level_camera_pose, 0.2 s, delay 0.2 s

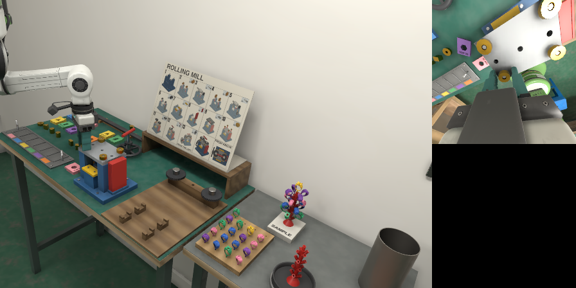R -383 586 1031, 0 100 0, 57 0 -82, 33. Base. Camera 741, 6 46 89, 99 -12 0
R404646508500600500557500418033 B500500500

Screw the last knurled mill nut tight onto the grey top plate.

R404646508500600500599500489033
